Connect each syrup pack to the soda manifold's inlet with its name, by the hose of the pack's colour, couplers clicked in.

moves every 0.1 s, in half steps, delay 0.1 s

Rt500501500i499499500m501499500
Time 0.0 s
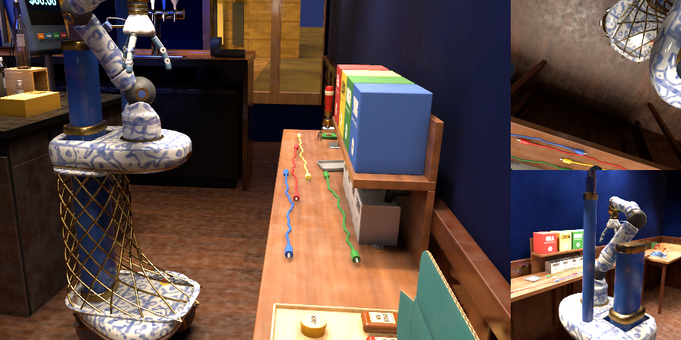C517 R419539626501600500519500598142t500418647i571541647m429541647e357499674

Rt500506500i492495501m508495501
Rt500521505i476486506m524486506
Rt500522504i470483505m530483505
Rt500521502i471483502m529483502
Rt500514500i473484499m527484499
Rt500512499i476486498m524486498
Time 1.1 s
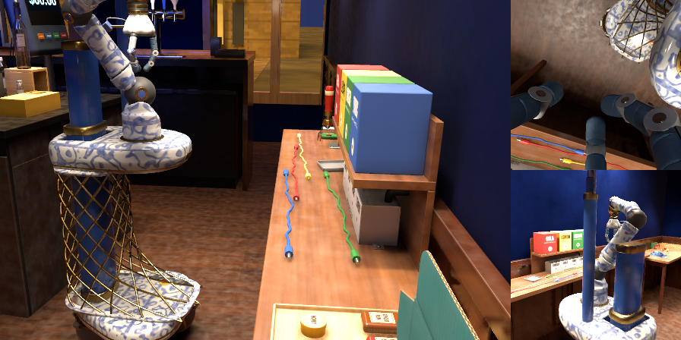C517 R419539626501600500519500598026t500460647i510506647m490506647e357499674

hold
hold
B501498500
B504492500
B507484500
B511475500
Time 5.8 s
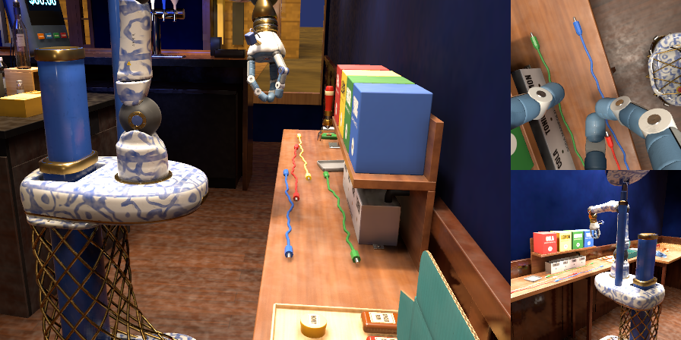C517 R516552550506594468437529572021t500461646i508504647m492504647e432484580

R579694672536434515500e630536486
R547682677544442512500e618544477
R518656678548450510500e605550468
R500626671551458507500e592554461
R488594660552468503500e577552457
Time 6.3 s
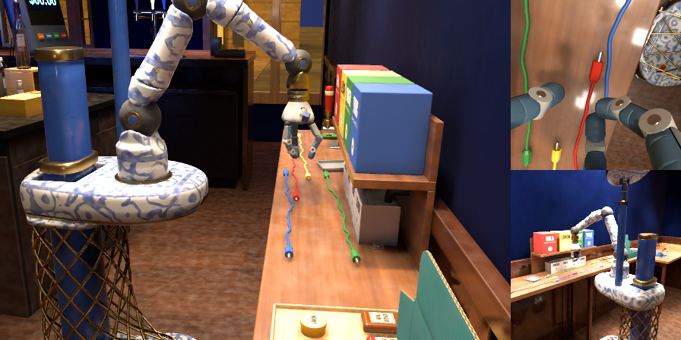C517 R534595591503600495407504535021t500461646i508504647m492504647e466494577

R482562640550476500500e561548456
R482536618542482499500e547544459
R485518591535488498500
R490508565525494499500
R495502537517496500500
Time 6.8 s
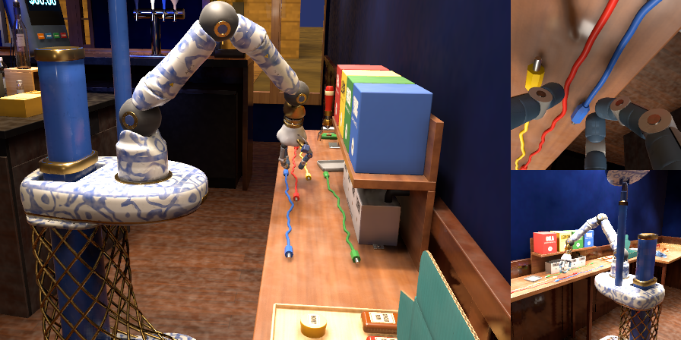C517 R531613628496594533401492510021t500461646i508504647m492504647e481506568

R496500516
hold
hold
hold
R497506509
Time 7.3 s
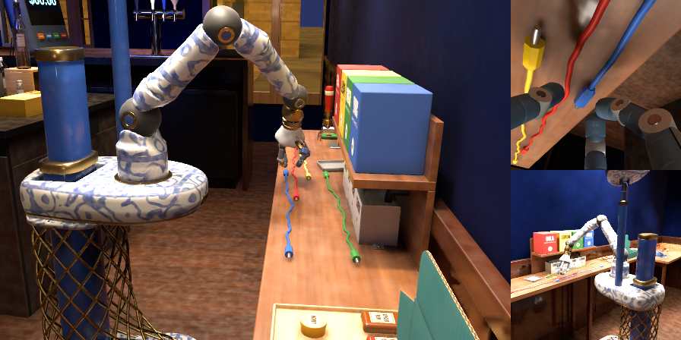C517 R529614635495590543401491507021t500461646i508504647m492504647e483508566

R493514519
R489524529500498500500
R488528533
R488530530503498500500
R489530526
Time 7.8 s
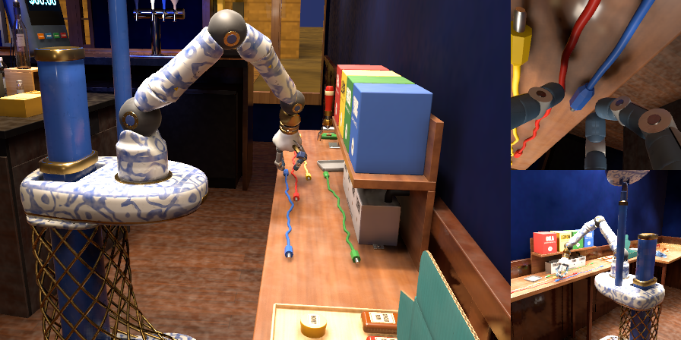C517 R527619641495590543401491506021t500461646i508504647m492504647e486510569

R493530519
R497526511
R499518504
R499512501
R499512501
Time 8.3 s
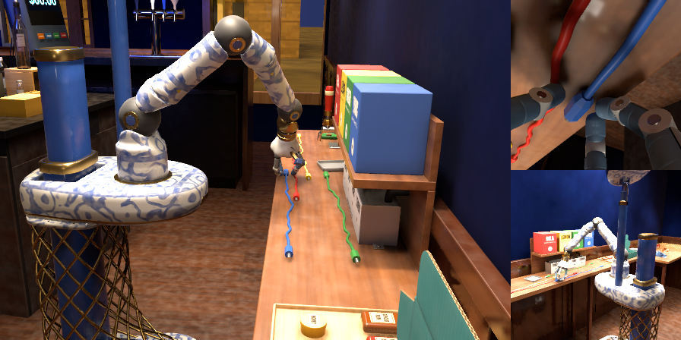C517 R526624645496590544400492506021t500462646i508504647m492504647e489514571

hold
hold
R496516502499498507500t500503501i496498500m504498500
R493520502497498509500
Ri495498500m505498500
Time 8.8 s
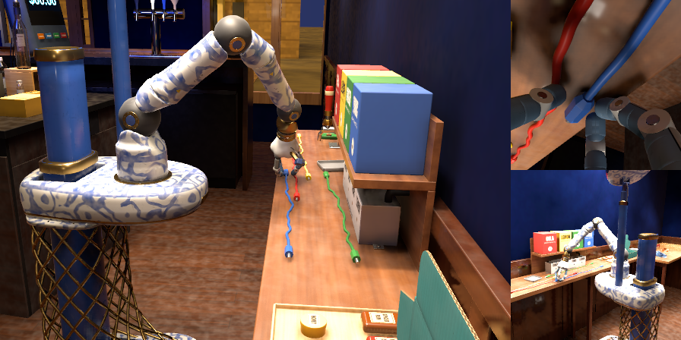C517 R526625645496590544400493505018t500464646i507503647m493503647e489514571

R494514503t500502501i495497500m507497499
hold
Rt500503501
Ri496498499
hold
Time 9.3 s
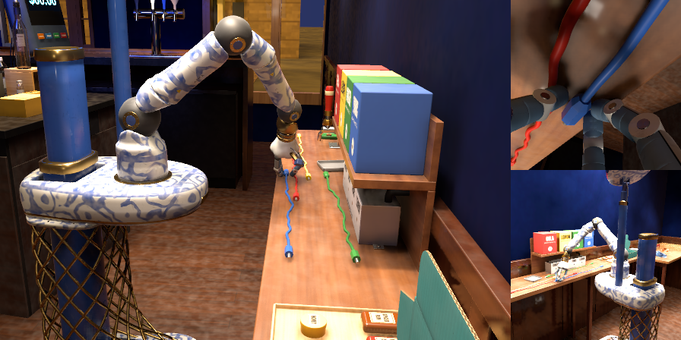C517 R526625644496590543400493505015t500465646i504501648m492501650e490514572

Rt500504501
hold
hold
Rt500505500
hold
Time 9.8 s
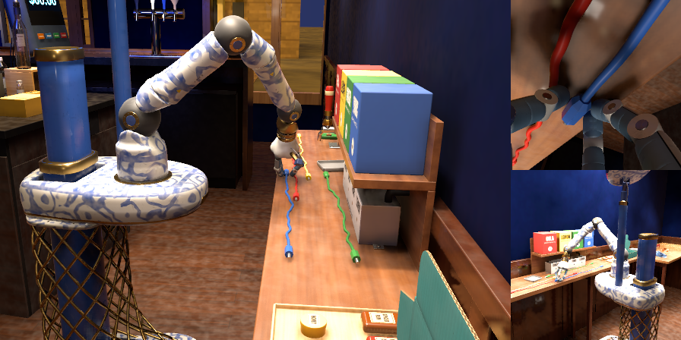C517 R526625644496590543400493506015t500466647i503502648m492501650e490514572

Rt500505500
Rt500505500
hold
Rt500505500
hold
Rt500513496i482490487m523490486
Rt500525489i468482471m536482469
Rt500533483i460478455m544478453
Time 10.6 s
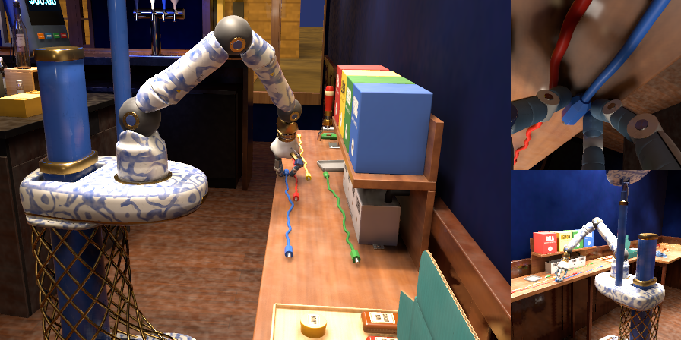C517 R526625645496590543400493505012t500469646i503500648m492500649e490514572

R493512502i461480457
R494496500i461480457
R494478497
R498450487500500500500t500530485m543480454
R498430470500502497500t500525489i466482466m539482463
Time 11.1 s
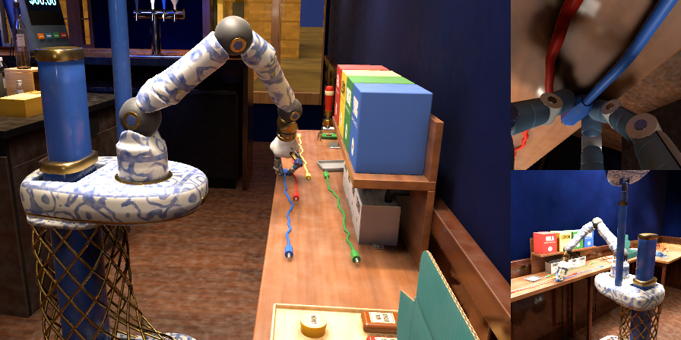C517 R525624645494590543401491505009t500471645i502499647m493499649e489514571

R498414456500504494500t500521492i469484472m535484470
R496406444498504493500t500524489i466482467m538483465
R494412428498504490500t500528487i464481462m541481460
R491428414498506490500t500531485i461480457m543480454e418460447
R489452398498506490500e426480427
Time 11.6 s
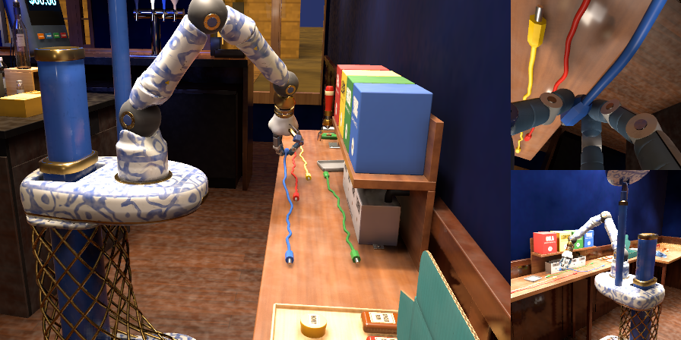C517 R525603632501591542400497508009t500471645i502499647m493499649e472500564

R488474389498504490500e434496415
R486492384498504490500e438508408
R485500383498506490500e440520407
R487502383497508492500e437528407
R489502384497512492500e433532414
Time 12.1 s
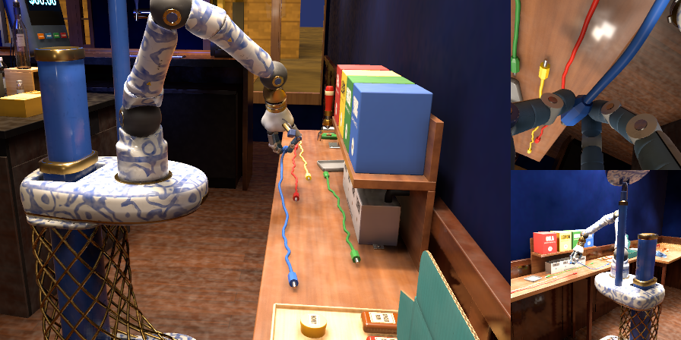C517 R522596604512591541401507513009t500472645i502500647m493499649e453499543

R493502388497526494500e432522441
R498502395499538499500e437500476
R508502414499546501500t500527487i464480462m541481459
R521504434499550501500t500530485i462479457m544480454
R539510454499552501500
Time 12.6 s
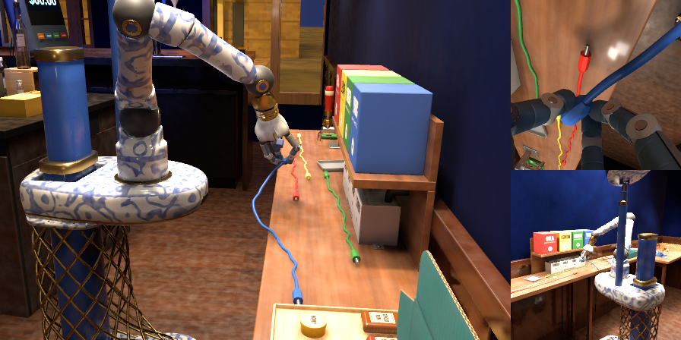C517 R522596577525590534408511538009t500472645i502500647m493499649e438502531

R554516466500552503500
R569520474500550503500
R576524481500550503500
R570528487502552504500
R562532490502552504500
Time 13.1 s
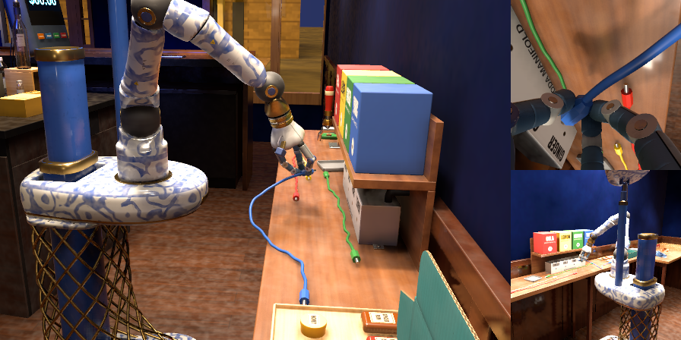C517 R536601567535591521434508575009t500472645i502500647m493499649e448498540

R548538490501552501500
R532544492501552501500
R520550494504552501500
R511552494504550501500
R506548494503544500500
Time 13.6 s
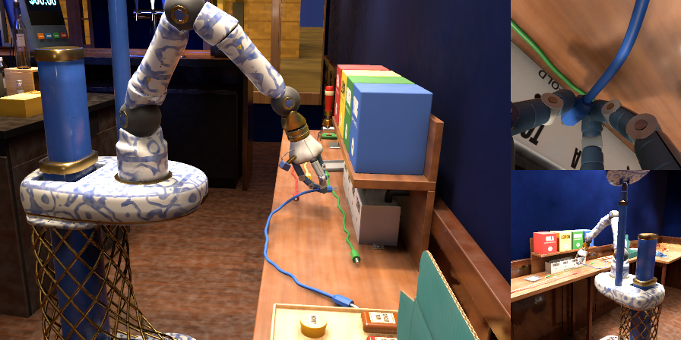C517 R548612564539592507474503597009t500472645i502500647m493499649e464499552

R503538497501536501500
R501528499501528501500
R501520499500520500500
R501510499500510500500t500528487i463480461m542481459
Rt500522491i468483470m536483468
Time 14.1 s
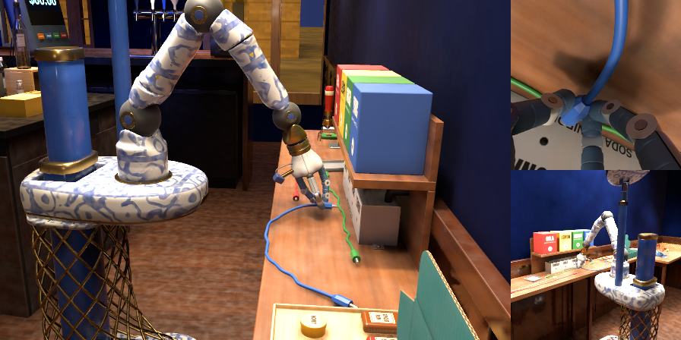C517 R549621563540592498504500600009t500472645i502500647m493499649e473500563

Rt500521491i469484472m535484470
hold
R500498500
R506494497499500499500
R511488494500498497500
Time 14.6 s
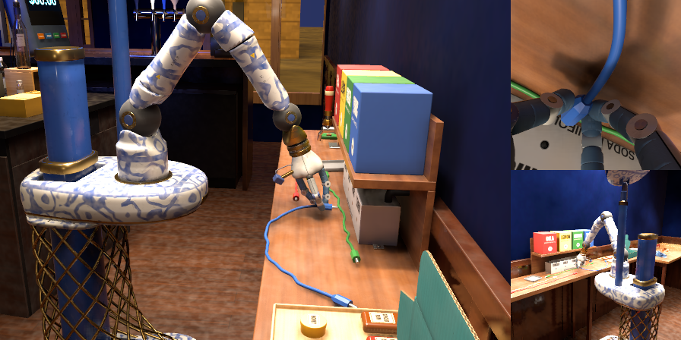C517 R549621563539592498505500600009t500471645i502500647m493499649e473501564

R518484493501498496500
R520484491501498496500
R520488494500498497500
R521492495
R520496497
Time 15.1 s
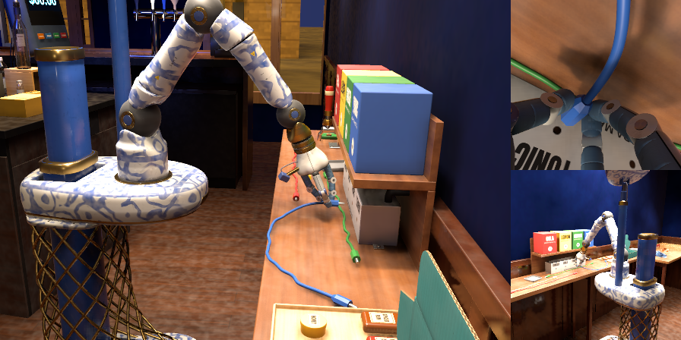C517 R553618561542591498504500600009t500471645i502500647m493499649e472501561

R516498498
R510500498
R510500498
R510500498
R508500500
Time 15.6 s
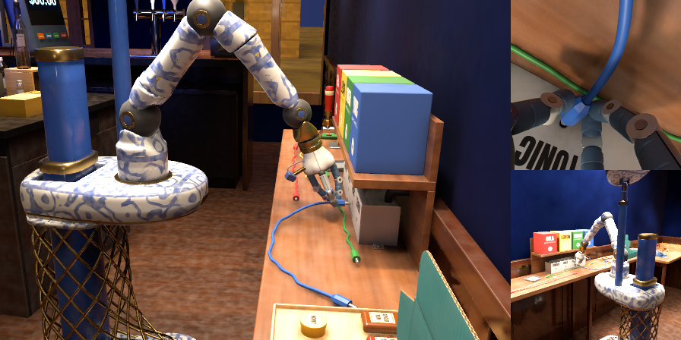C517 R557618561542591498504500600009t500471645i502500647m493499649e474502560

R506500500
R507498498
R510498498
R511500497
R513500498t500524489i466482467m538482465
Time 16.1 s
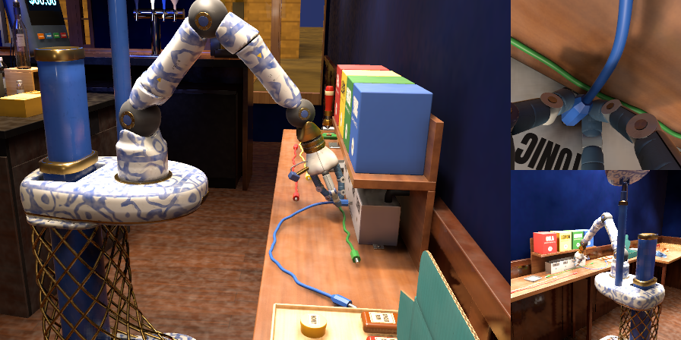C517 R559617561542591498504500600009t500471645i503500647m493500649e475503560

R516498498t500527487i463481462m541481460
R516498498t500530484i461479456m543479454
R516498498
R518500498t500530485
R520500500500498497500
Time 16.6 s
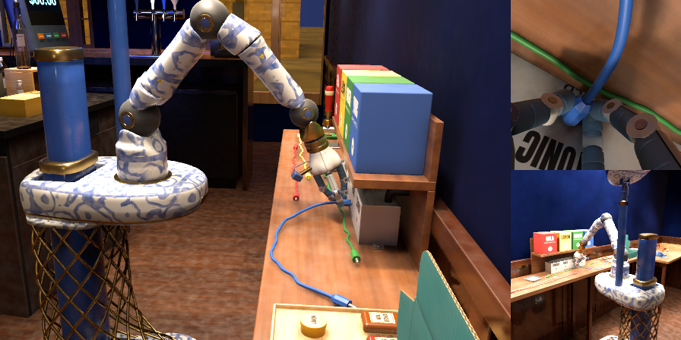C517 R561617560541591498504500600009t500472645i503500647m494500649e476505559

Rm542479455
hold
hold
R507498498
R501498499
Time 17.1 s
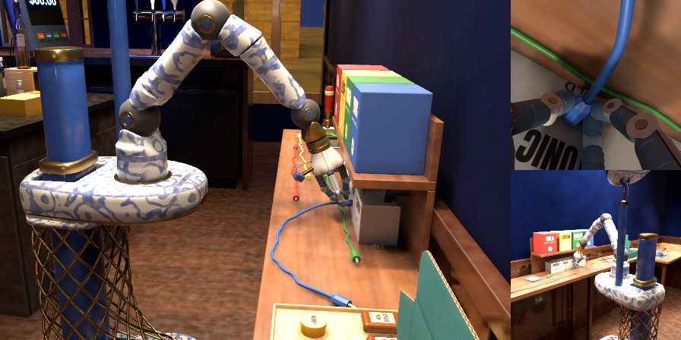C517 R562618560542591498504500600009t500472645i503500648m494500649e477505559

R497500500
R496500502
hold
Rt500527488i463480462m540481460
Rt500530485i461479456m543479454
hold
Rt500523490i468483470m535483469
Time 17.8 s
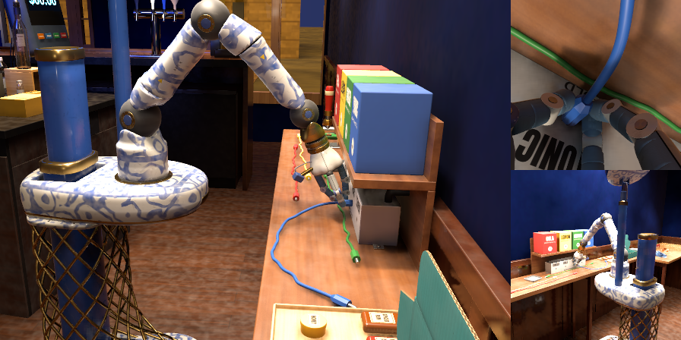C517 R562618560543590499503500600009t500472645i503500648m493500649e476504559

Rt500508497i487493492m514493492
Rt500499500i501500500m499500500
Rt500499500i501500500m499500500
Rt500499500i501501499m499501499
Rt500499500i501501499m499501499
Rt500495500i505503499m496503498
Rt500487501i513508499m490508498
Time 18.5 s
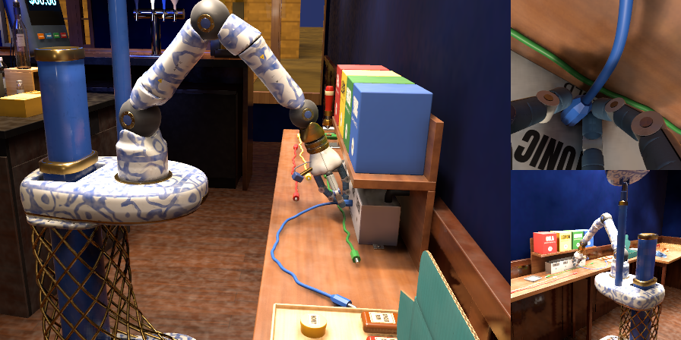C517 R562618561543591499503500600015t500468645i505502648m490502649e476504559

Rt500489501i516510499m487511498
Rt500495501i516510500m487510499
Rt500501500i510507500
R501498501t500503500m491505501
R502498504t500504500m490505501
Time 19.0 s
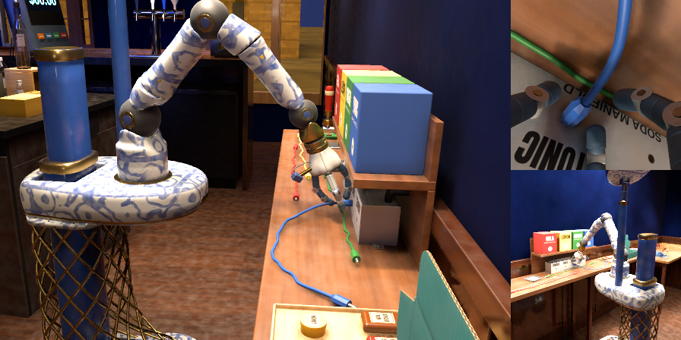C517 R561618560542591499503500600044t500459646i524513647m482511645e476504559

R493492504500502500500t500504500m490505502
R480482506500504500500t500504500m489505502
R463466507500508500500t500504500
R448458511500514500500t500505500m498500500
R450462524500530500500t500505500m503498500
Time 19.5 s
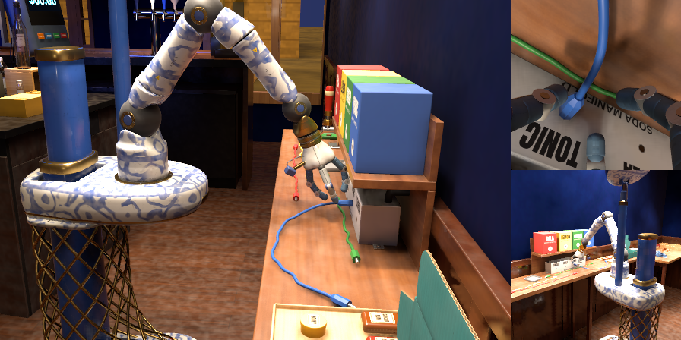C517 R556613562543590497507500600049t500465646i525514646m471517647e472500562

R463474539503546500500t500505500m505498499
R476484549503556500500t500504500m504498500
R481492549503558500500
R486496550501558499500
R487496548501560499500
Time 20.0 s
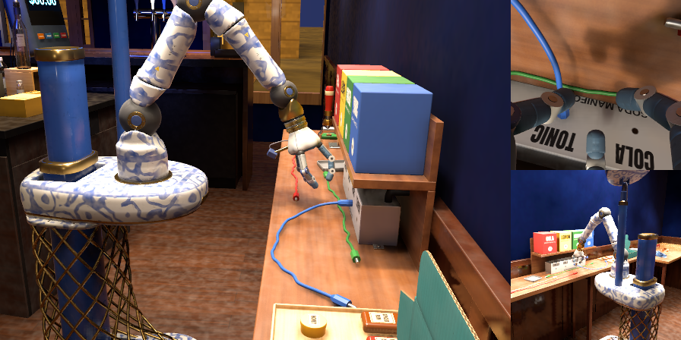C517 R547608570539590484544497590042t500471646i525514646m475514647e465494582

R487496548500560497500
R487498548500558497500
R487498548501558499500
R487498548503560497500
R487498548501560496500
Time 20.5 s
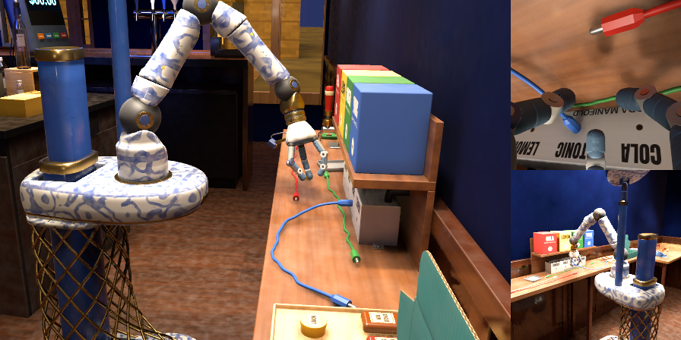C517 R543607584526590466586495551041t500471646i525514646m475514647e466496598

R486498550500558497500
R486502547501558499500
R488508541503556497500
R492530526500546497500
R496552510499532499500
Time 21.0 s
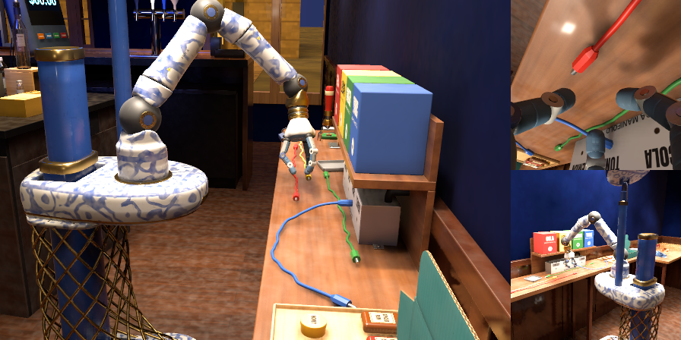C517 R539608594510590458600492506041t500471646i525514646m475514647e470502608

R499556499500520500500
R500542494501510499500
R498522496
R499508499
hold
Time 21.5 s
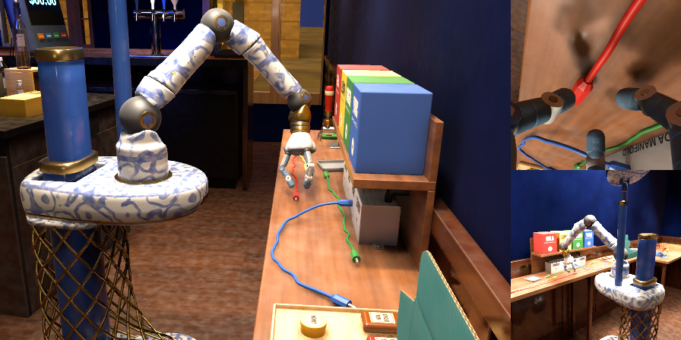C517 R538619595503590457599491489041t500471646i525514646m475514647e476509613

hold
Rt500489500i492495500m508495500
Ri491495502m509495502
Ri491495501m509495501
Ri490495500m510494500
Ri490494498m510494498
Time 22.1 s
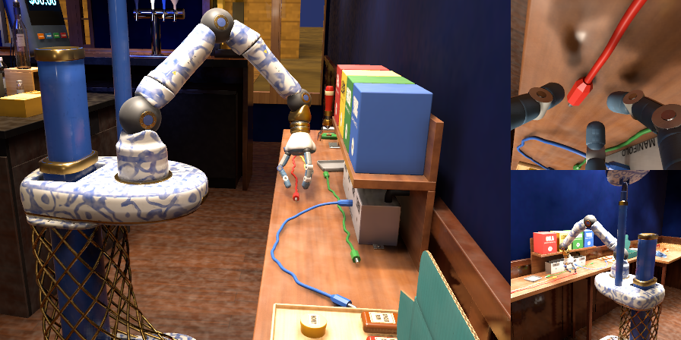C517 R538619595503590457599491489035t500461646i516509648m484509648e476509613

hold
hold
Ri498499500
hold
Rm501500500
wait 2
R500512494t500504501i496498500m504498500
